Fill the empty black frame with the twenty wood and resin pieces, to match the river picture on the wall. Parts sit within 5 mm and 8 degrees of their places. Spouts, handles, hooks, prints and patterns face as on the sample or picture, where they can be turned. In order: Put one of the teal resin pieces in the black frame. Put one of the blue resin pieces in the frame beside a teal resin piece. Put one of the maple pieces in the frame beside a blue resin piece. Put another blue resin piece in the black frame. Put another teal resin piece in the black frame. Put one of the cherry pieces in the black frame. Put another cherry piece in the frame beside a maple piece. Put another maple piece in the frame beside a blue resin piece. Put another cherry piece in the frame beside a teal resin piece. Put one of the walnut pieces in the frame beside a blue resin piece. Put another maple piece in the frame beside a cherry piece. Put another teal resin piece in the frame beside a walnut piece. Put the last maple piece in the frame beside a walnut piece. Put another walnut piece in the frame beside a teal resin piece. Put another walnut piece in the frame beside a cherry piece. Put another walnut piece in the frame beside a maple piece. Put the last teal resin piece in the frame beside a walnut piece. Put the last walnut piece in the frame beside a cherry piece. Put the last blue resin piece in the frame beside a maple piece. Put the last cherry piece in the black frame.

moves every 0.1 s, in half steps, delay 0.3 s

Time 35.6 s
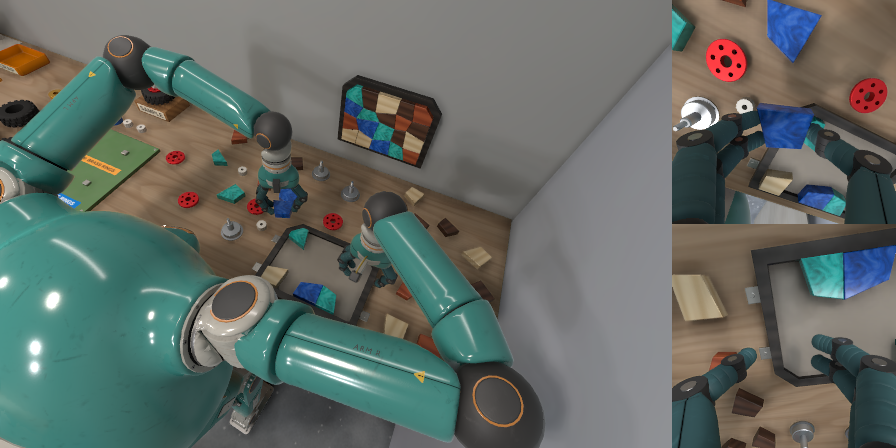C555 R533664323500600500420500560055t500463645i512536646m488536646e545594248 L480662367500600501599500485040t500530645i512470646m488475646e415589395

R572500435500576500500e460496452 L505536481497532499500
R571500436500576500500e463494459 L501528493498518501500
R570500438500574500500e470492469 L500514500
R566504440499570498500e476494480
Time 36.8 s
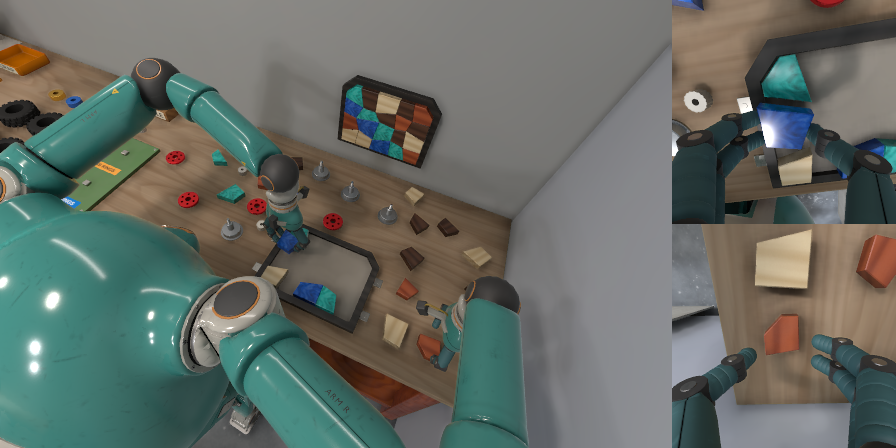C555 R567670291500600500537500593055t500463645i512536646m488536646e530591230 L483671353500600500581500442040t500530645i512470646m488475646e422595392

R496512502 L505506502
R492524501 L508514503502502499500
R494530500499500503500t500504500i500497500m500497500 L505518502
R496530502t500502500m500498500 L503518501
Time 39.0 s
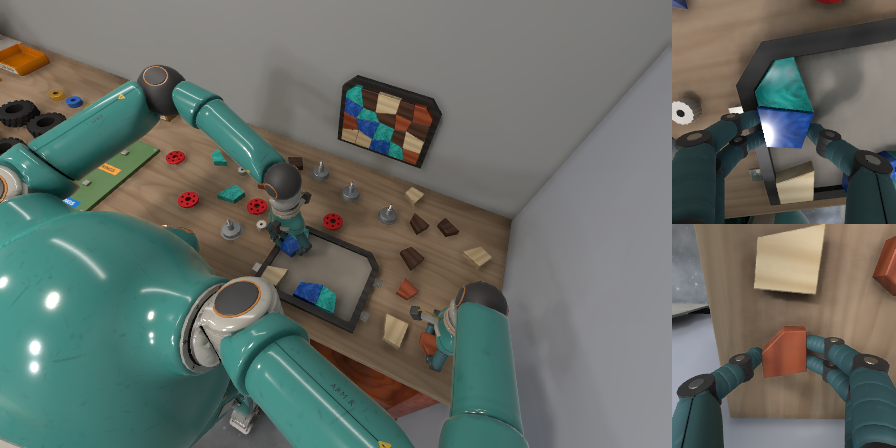C555 R565672292500600500525500597040t500471645i512528647m488529646e530592230 L484676354501600501581500441044t500532646i512468647m488473647e423598392

R468474548499420498500e522506521 L485444530500488500500
R465486551498422501500e527506528 L471458560498484501500t500502500m500495500
R463492552500422500500e528506531 L458476587498480501500
R464496554500422500500e529504533 L452492598500480500500
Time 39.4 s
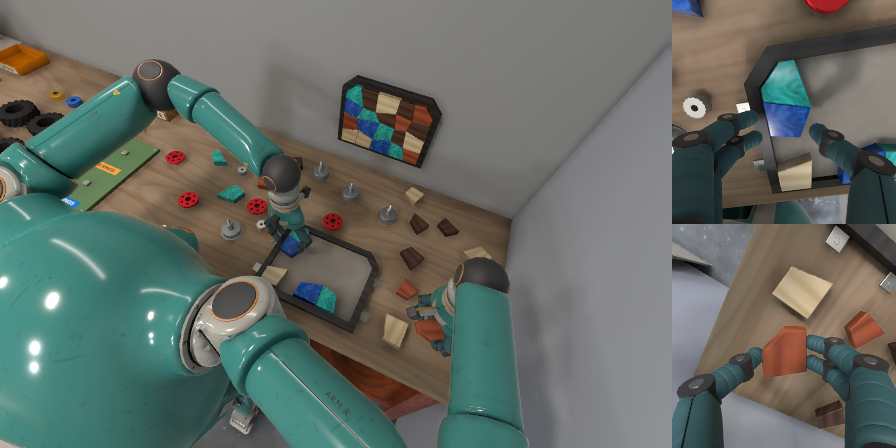C555 R560663299500600500469500595040t500471645i512528647m488529646e533593232 L483669356501600501582500443051t500535646i512465647m488468647e420593394

R464498554500420500500e531502539 L452496598500480500500
R464500554500420500500e533504543 L452502598500480500500
R464500554500422500500 L453500600501480502500
R463500552500422500500 L453500600501480502500
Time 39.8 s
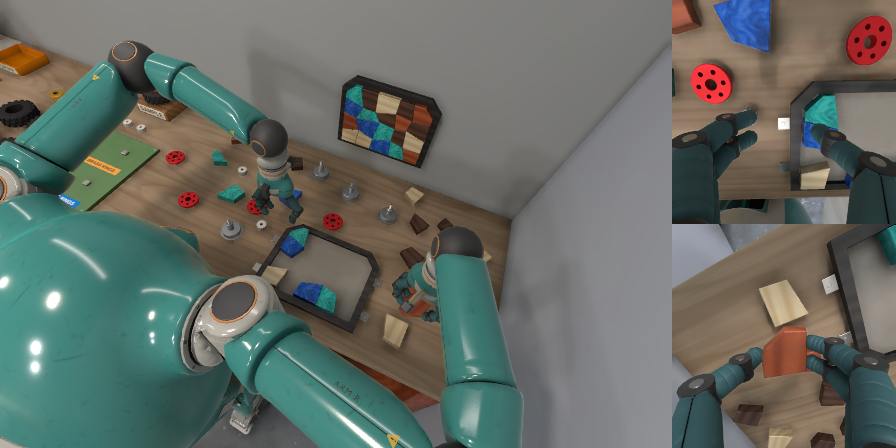C555 R553662311500600499421500561040t500471645i512528647m488529646e540594240 L474664375501600500590499456055t500537646i512464647m488465647e404592403

R463500552500422500500 L453500600500478500500
R464500554502422499500 L453500600500478500500
R463502552502422499500 L453500600500480500500
R463502552500422500500 L453500600500480500500
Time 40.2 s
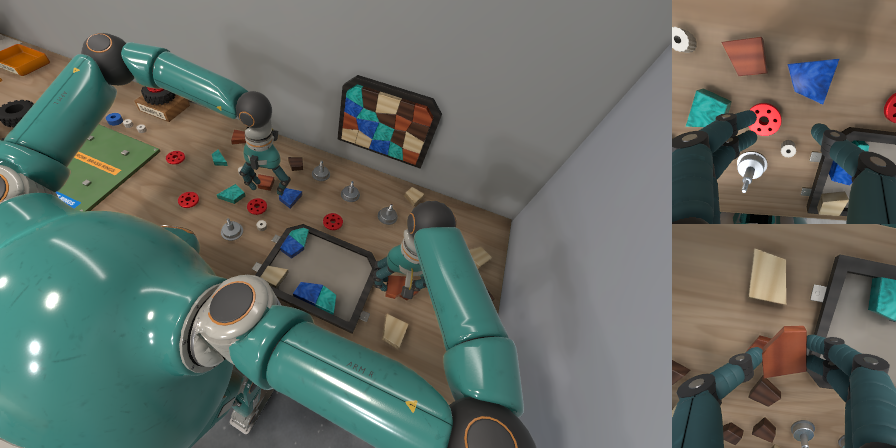C555 R545662322500600500400500505040t500471645i512528647m488529646e546594250 L464664396500600500595500470055t500537646i512464647m488465647e390593409

R463506552500422500500 L452500598500480500500
R466514549500424500500 L452500598503480501500
R472522542502428499500 L455500599503480501500e476504504
R480530530502438499500 L455498599500480500500e482506503
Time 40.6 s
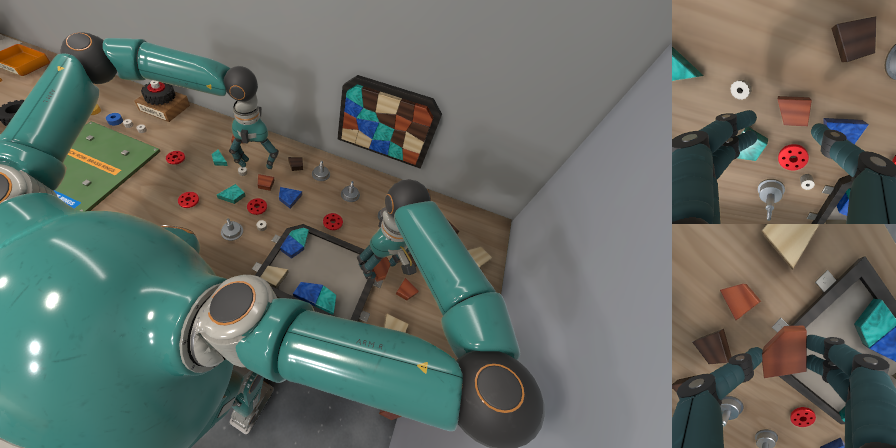C555 R537662334500600500414500449040t500471645i512528647m488529646e551595263 L454664418500600499599499486055t500537646i512464647m488465647e379596411

R488532518500450500500 L454498597500480500500e486512504
R495528509500468500500 L454498597502480499500e493512503
R499522503500482500500 L456506592500480500500e503514503
R500510500 L466514573500484500500e508518503
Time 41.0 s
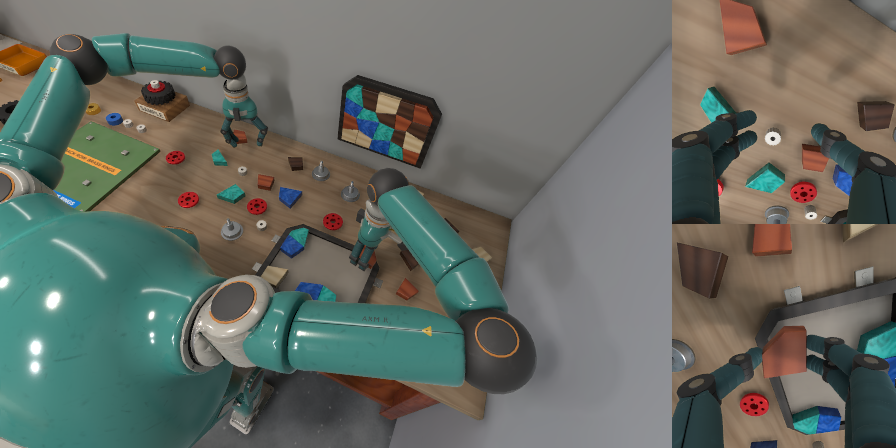C555 R532667342500600500450501413040t500471645i512528647m488529646e554597273 L443664440500600499600500501055t500537646i512464647m488464647e374598412

L475524554503488501500
L486528530503492501500
L496526510
L500516500500498500500
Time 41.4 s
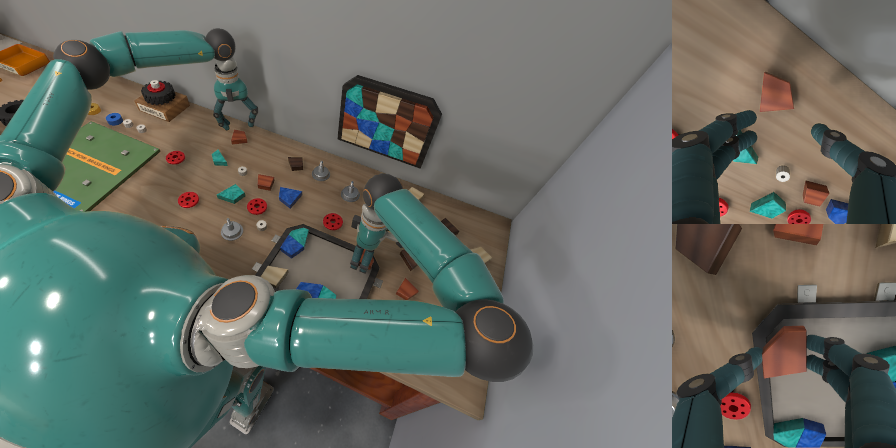C555 R532671343500600500461500408040t500471645i512528647m488529646e554597274 L435666457500600499599500514055t500537646i512464647m488464647e376602413

hold
hold
hold
R502508499 L496510500
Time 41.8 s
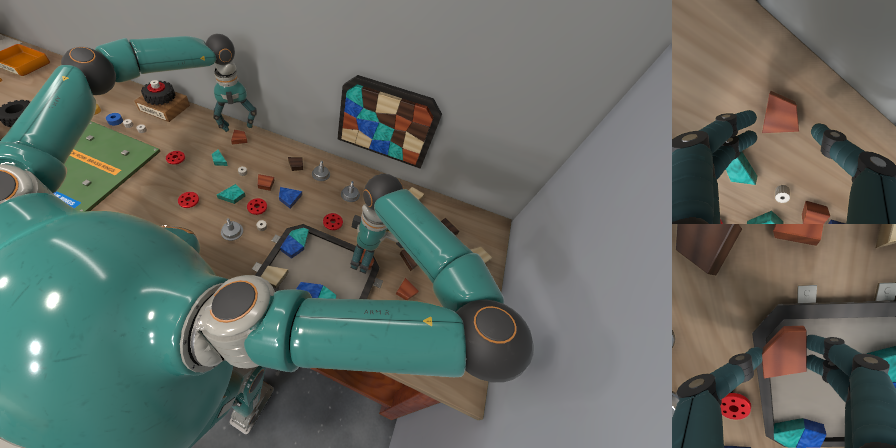C555 R532671343500600500461500408040t500471645i512528647m488529646e554597273 L433670460500600500598500517055t500537646i512464647m488464647e376604413

R504518498 L493524499t500499500
R502522499 L494534500t500496500i500503500m500503500
R500520500 L497534499t500497500m500502500
R500516500 L500528500t500496499i500504499m500504499
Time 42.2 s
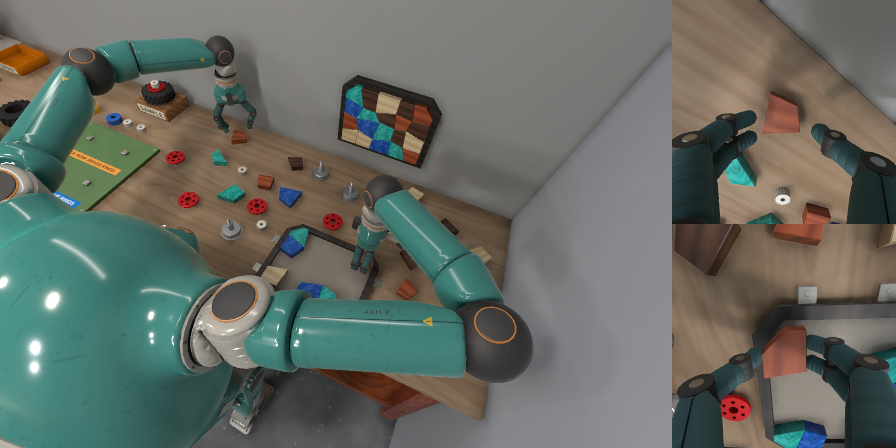C555 R532673343500600500461500408040t500471645i512528647m488529646e554598274 L433673460500600500598500517055t500537646i512464647m488464647e375605414

R500512500 L502520499t500497500i500503500m500503500
R500508500 L500512500t500495500i500505500m500505500
hold
Lt500495500i500505500m500505500
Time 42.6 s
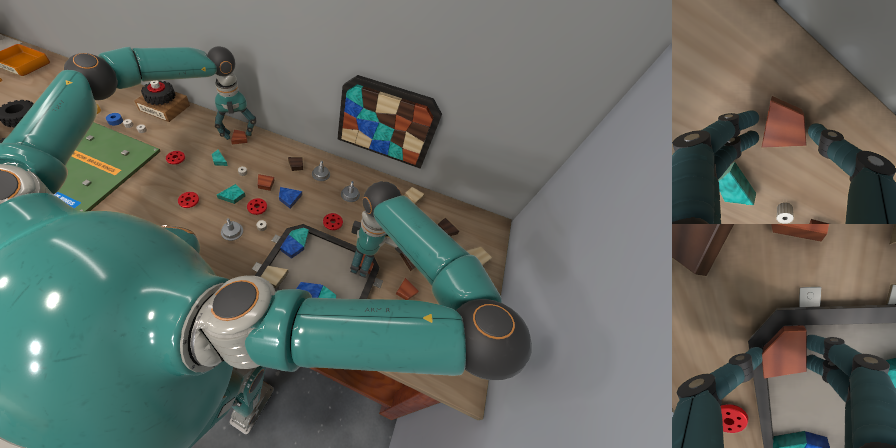C555 R532676343500600500461500408040t500471645i512528647m488529646e555598274 L432679460500600500599500517048t500533645i512468646m488468646e375608414

L501500502t500499500i500505500m500500501
Li500505500
Lt500501500i500505500
Lt500496499i500501500m500504499
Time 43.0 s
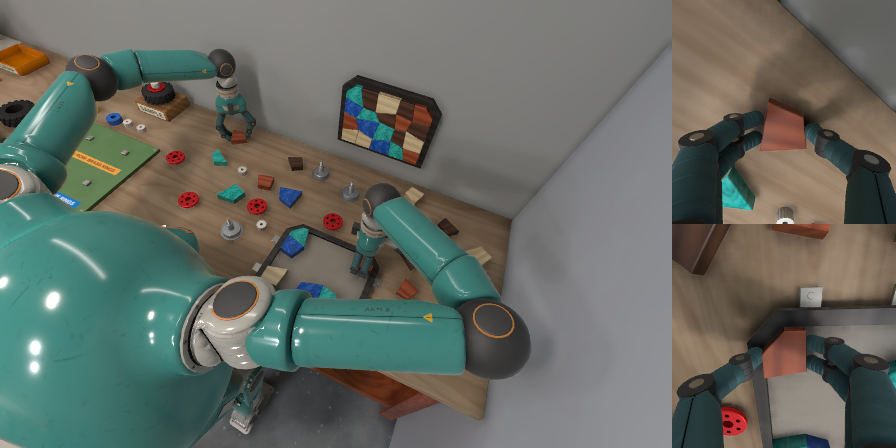C555 R532677343500600500461500408040t500471645i512528647m488529646e555599274 L432679460500600500599500517040t500529646i512473647m488470647e375608414

Lt500492498i500503499m500506498
Rt500508498i500493498m500493498 L500498500t500493498i500501499
Rt500503500i500498500m500498500 L498486501t500493499i500503499
Rt500499500i500501500m500501500 L499470498t500493499i500504499m500506499
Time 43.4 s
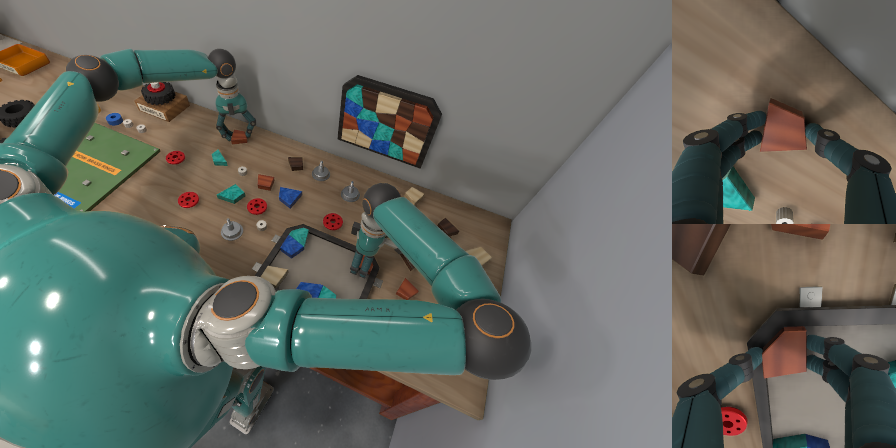C555 R532677343500600500461500408040t500471645i512528647m488529646e555599274 L432680460500600500599500517039t500529645i512474647m488471647e375608414

Rt500498500i500502500m500502500 L502448490502504499500t500492499i500505499
R500498500t500497500i500503500m500503500 L509434479500506500500t500492498i500506499m500507499
R500488500t500497500i500503500m500503500 L518434451500508500500t500492498m500508499
R500474500t500497500i500504500m500504500 L530448422500510500500i500507499
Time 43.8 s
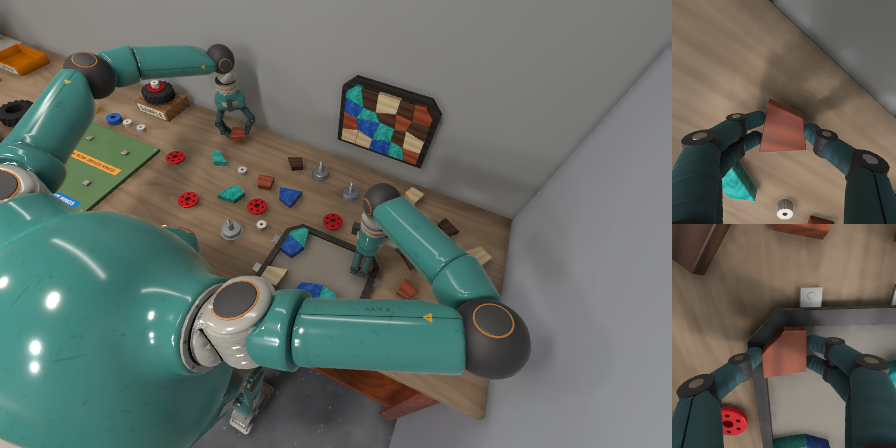C555 R532677343500600500461500408044t500469646i512530647m488530647e555599274 L433673459500600500599500516038t500528645i512474646m488471647e374605414

R505456507500502500500t500495500i500505500m500505500 L537468407500510500500i500507498
R514446518503508501500 L541486401498510501500t500491497
R531454543503512503500e500490520 L542498398498510501500t500490497m500509498e510478494
R546470568504516505500e503494542 L542502398498510501500i500507498
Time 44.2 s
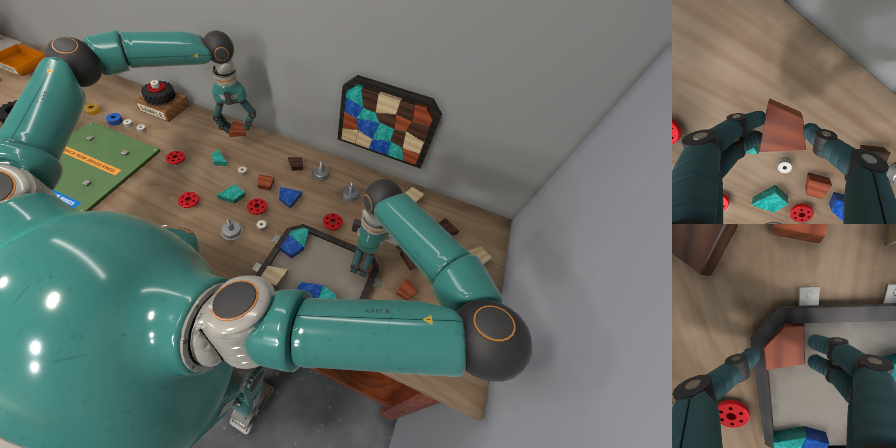C555 R533671343500600501460501408051t500466645i512533647m488534647e554597274 L438662445500600501600500509038t500528645i512474647m488471647e371597412

R556486581504516505500 L541500401500510500500
R559496584503516503500 L540502399500510500500t500489497i500508498m500510498
R556498583503518503500 L542498398500510500500
R556500583505518502500 L541502396498510501500
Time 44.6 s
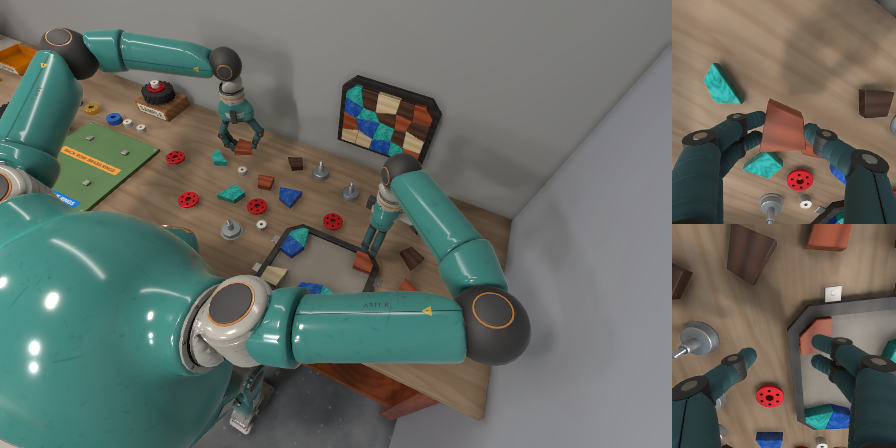C555 R542664356497600503451502413056t500463645i512536647m488536647e555597281 L447662422500600501600500502037t500528645i512475646m488471647e375593411

R559502584505516502500 L542500398497510499500
R559502584505516502500e491510571 L540500399497510499500e554482484
R558500582505518502500 L540502399498510501500e561484481
R558498582507518501500 L542500398500510500500
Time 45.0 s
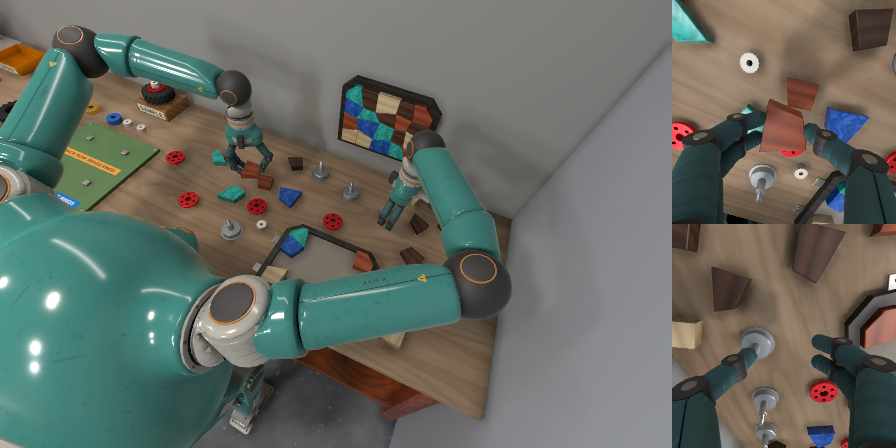C555 R555664374496600506440502420056t500463645i512536647m488536647e555600296 L456662400500600501600500494037t500527645i512475646m488471647e384591409

R557504578505516502500 L540500399500510500500
R552506573505516502500 L540500399498510501500
R540516559504514500500 L540500399498510501500
R528528540504510498500 L540502399500510500500
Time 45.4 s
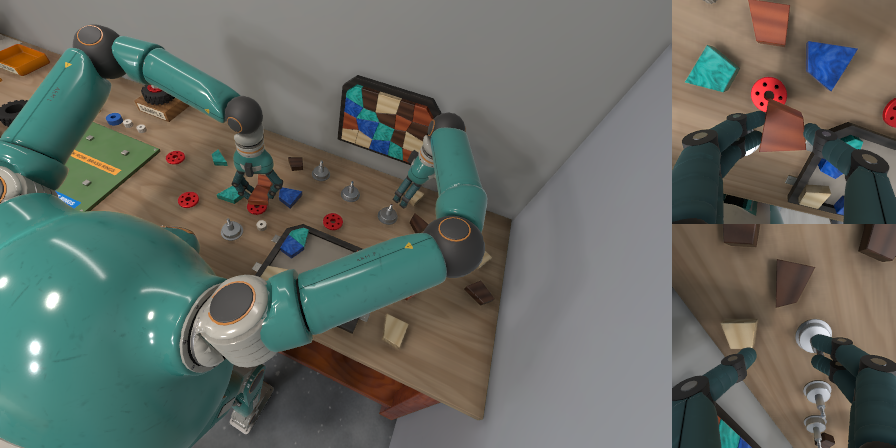C555 R567664392494599510430503429056t500463645i512536647m488536647e551604314 L465662378500600501599500487037t500527645i512475646m488471647e398588404

R515530520504506498500 L540506399499510498500
R507524506 L539510406499510498500
R503512501 L528526427500508500500
L519538453498506501500
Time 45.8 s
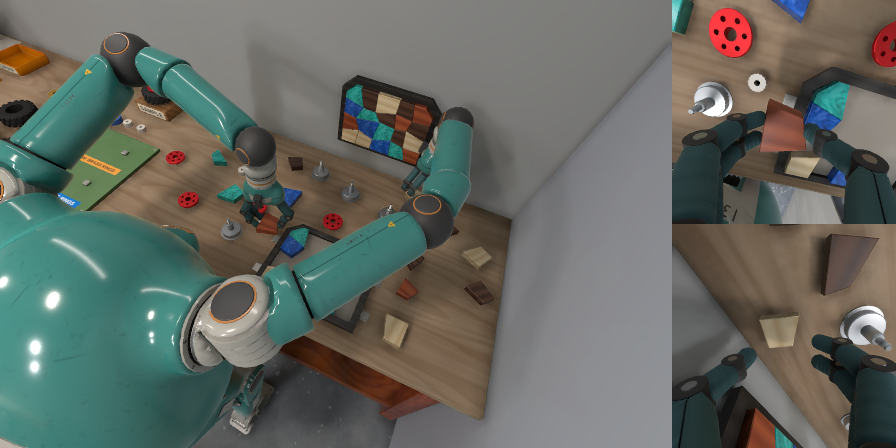C555 R574669401495599513425505434056t500463645i512536647m488536647e546609325 L474662356500600501598500479037t500527645i512475646m488471647e414587395

R498502501 L508538477497504499500
L504528494499502498500
L500516500
hold
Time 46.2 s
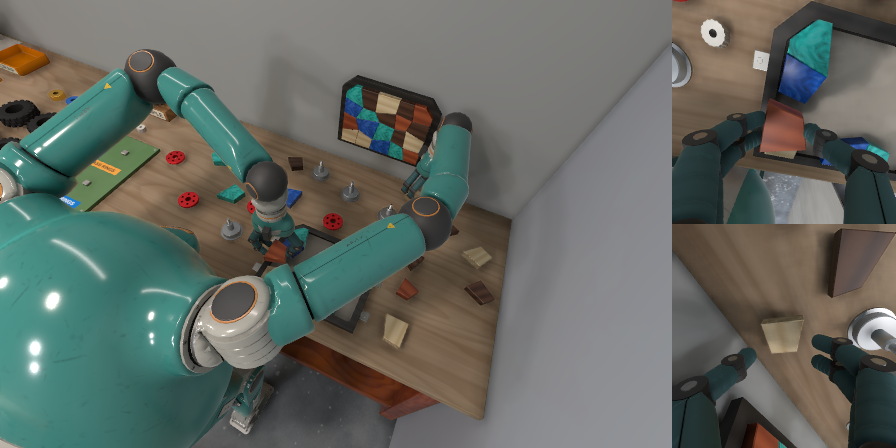C555 R574671401495599514425505435056t500463645i512536647m488536647e547610325 L479669344500600500597500474037t500527645i512475646m488471647e423591389

hold
hold
R506512498 L506504504500502500500
R508524494501502502500 L509510507
R506530498t500504500i500497500m500497500 L507516506
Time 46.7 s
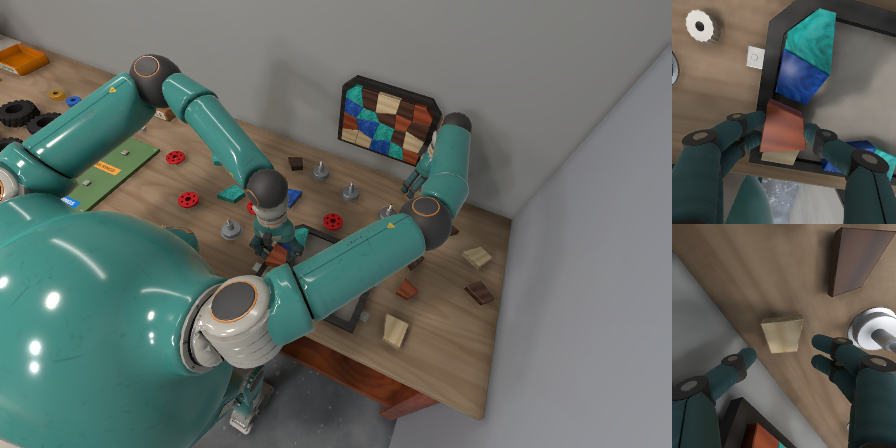C555 R574671401495599514425505435056t500463645i512536647m488536647e547610325 L479671344500600500597500474037t500527645i512475646m488471647e424592390

R502530499t500502500i500498500m500498500e501508502 L503518501e505504496
R500528500t500504500i500497500m500497500 L500518500
R500520500t500503500i500497500m500497500 L500514500
R500512500t500505500i500495500m500495500
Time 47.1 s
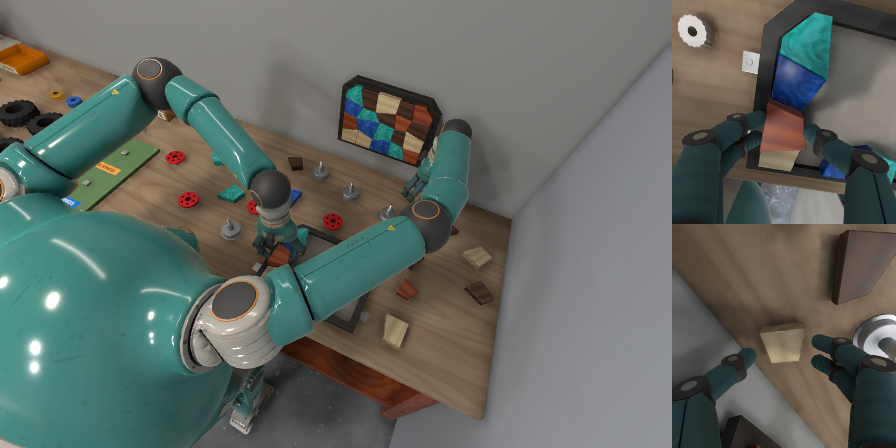C555 R575676401494599514424505435054t500464646i512535647m488535647e547612325 L480673345500600500596500473037t500527645i512475646m488471647e425594389

R499504503t500505500i500495500m500495500 L500502500
Rt500505500i500495500m500495500
Rt500500499i500499500m500495500
Rt500499500m500495500
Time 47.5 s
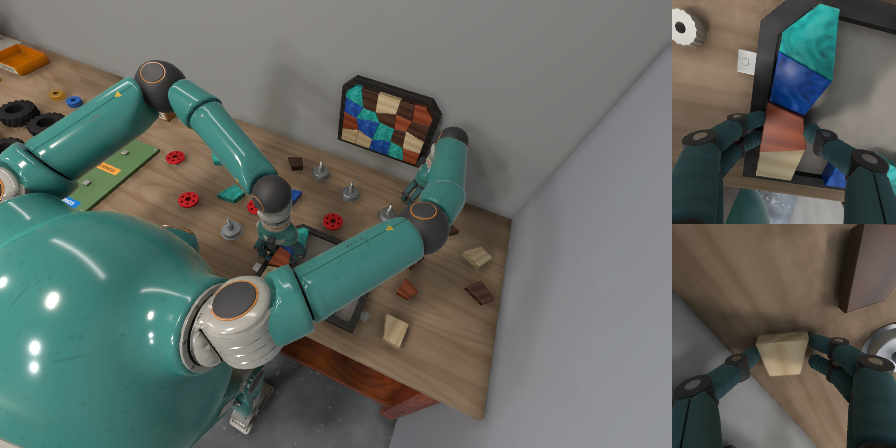C555 R575679401494599514424505435046t500468646i512531647m488532647e547614325 L480676345500600500596500473037t500527645i512475646m488471647e425594389

Rm500495500
Rt500501500i500499500m500499500
Rt500506499i500495499m500498499
R500498500t500511497i500492498m500495498 Lt500492498i500506498m500507498
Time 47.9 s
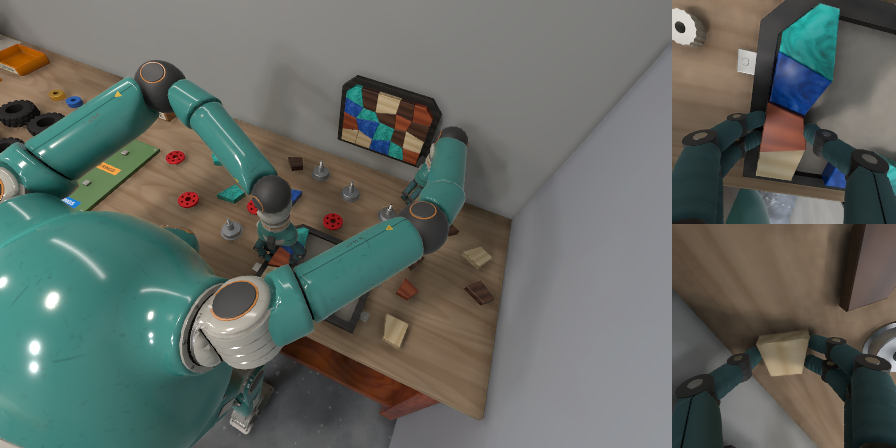C555 R575679401494599514424505435043t500468645i512531647m488527647e547614326 L480676345500600500596500473037t500527645i512475646m488471647e425594389

R500488500t500513497i500491498m500493498 Lt500497500i500502500m500502500
R500474500500504500500t500511497m500492498 L500502500t500501500i500499500m500499500
R498462501500528500500i500491498 Lt500502500i500498500m500498500
R498454501500554500500 L500498500t500503500i500497500m500497500
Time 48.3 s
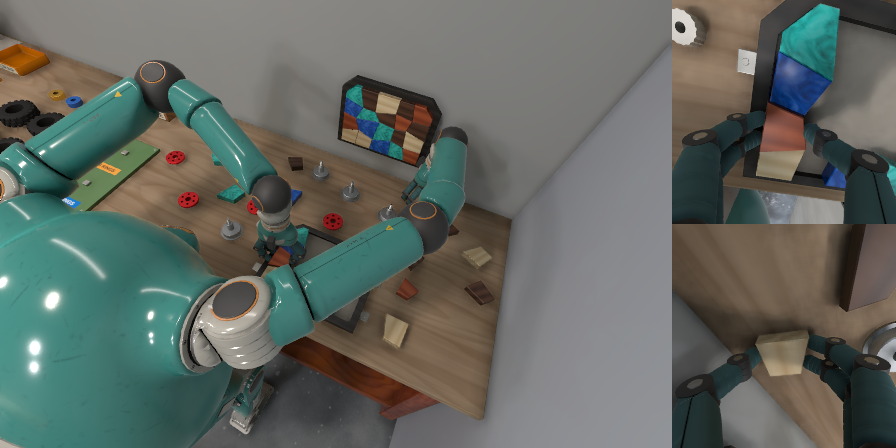C555 R575679401494599514424505435041t500470645i512529647m488526646e547613325 L480676345500600500596500473037t500528645i512475646m488471647e425594389

R499452498498568501500 L500484500t500504500i500496500m500496500
R499456498499570503500e499464492 L499470503500502500500i500495500
R498462501501562502500 L494454516500516500500t500504500i500494500
R498468501500552500500 L488444533500534500500t500503500
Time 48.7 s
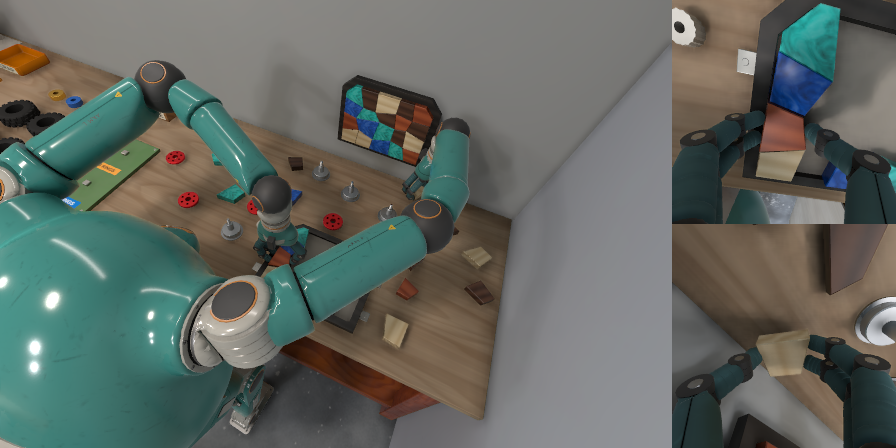C555 R575671401499599515409505458040t500470645i512529647m488526646e548608323 L480676345500600500596500473043t500530646i512472646m488468647e425594389

R498480501498536501500 L477458564500548500500
R500486500498524501500 L466478590500558500500
L463492602500562500500
L463498604503562501500
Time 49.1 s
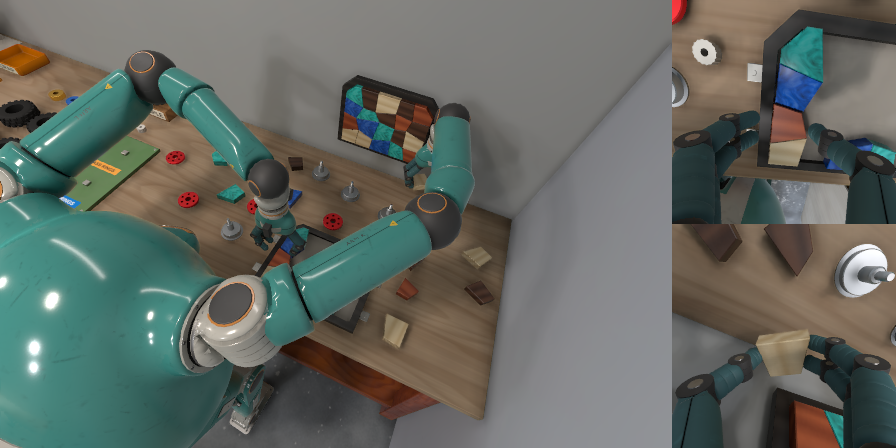C555 R575663401505599515400505500040t500470645i512529647m488526646e547603322 L478665350501600500590500457051t500534646i512467646m488466647e417590394

R500500500500500500500 L463500604503562501500
L463500604500560500500
L462500605500560500500e432512529
L461500603503562501500
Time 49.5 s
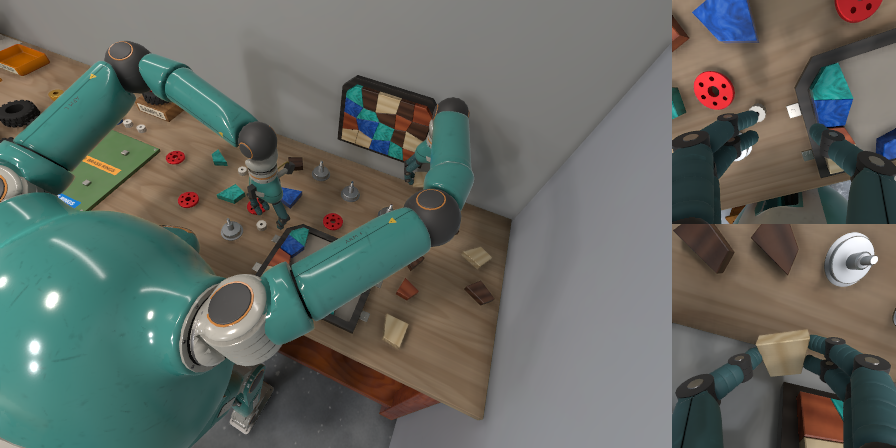C555 R575662401506599514400505507040t500470645i512529647m488526646e547602323 L470664372500600500562500422052t500535646i512466646m488466647e402595405

L465498602503562501500
L467498596502558499500
L469500582502550499500
L476500567502540499500
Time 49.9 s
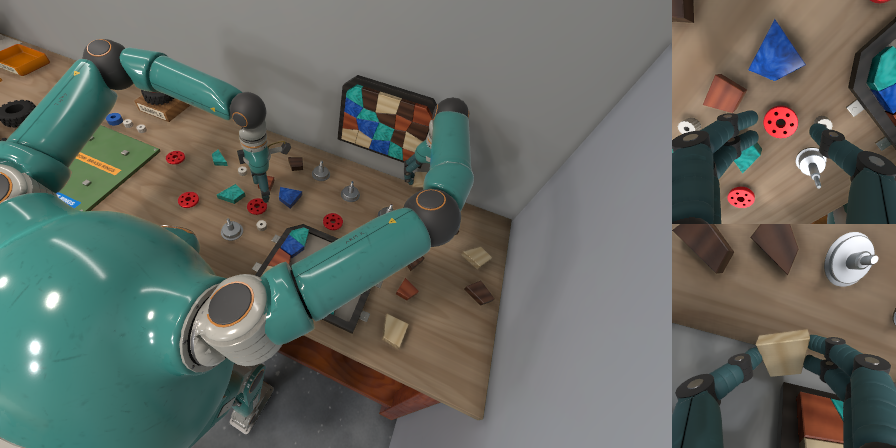C555 R575662401506599514400505507040t500470645i512529647m488526646e547602323 L462664395500600500521500402052t500535646i512466646m488466647e388598410

L483500548501530502500
L489500531501520502500
L495500515
hold
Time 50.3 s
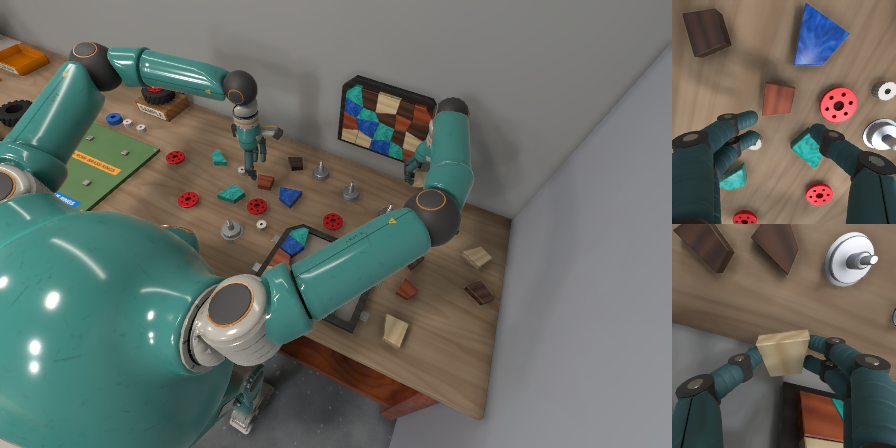C555 R575662401506599514400505507040t500470645i512529647m488526646e547602323 L456664412500600500487500401052t500535646i512466646m488466647e381601412

hold
hold
hold
hold
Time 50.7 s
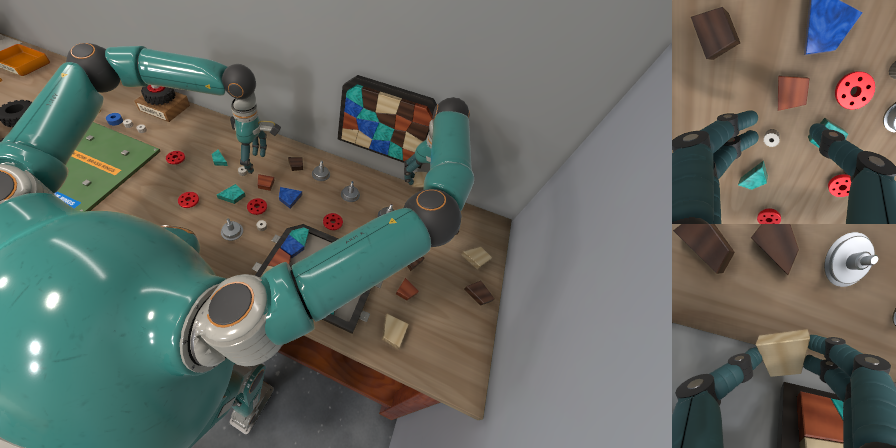C555 R575662401506599514400505507040t500470645i512529647m488526646e547602323 L455664415500600500481500402052t500535646i512466646m488466647e381601412

L501500497
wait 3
B499498500
B496494500
B492487500
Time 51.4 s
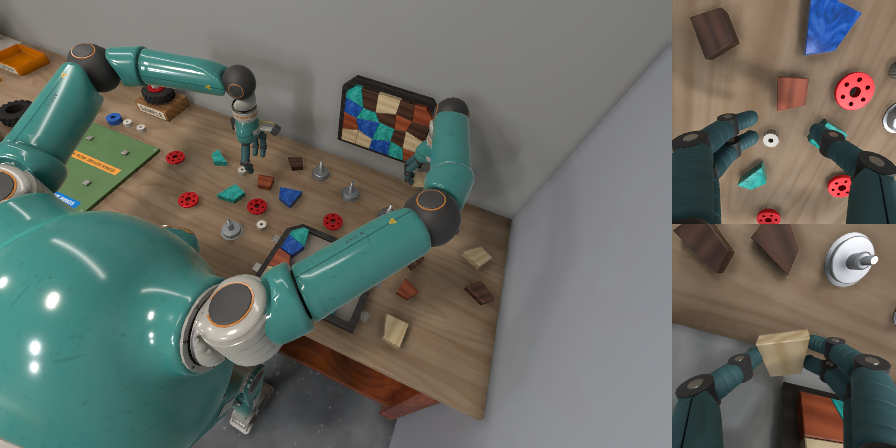C555 R575662401506599514400505507040t500470645i512529647m488526646e547602323 L455664414500600500481500402052t500535646i512466646m488466647e381601412

B487480500
B484475500
L503498497 B482471500
B480468500
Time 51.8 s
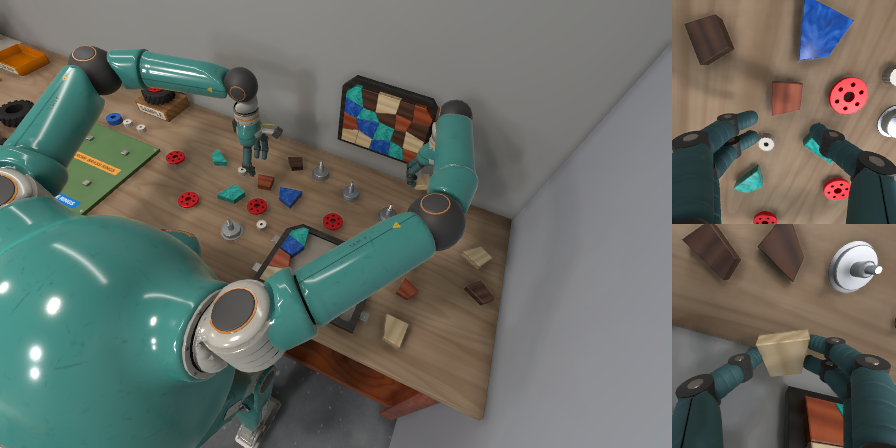C555 R578662396506599513400505507040t500470645i512529647m488526646e550602318 L458664410500600500481500402052t500535646i512466646m488466647e384601407

B479466500
B479466500
B480468500
B481471500
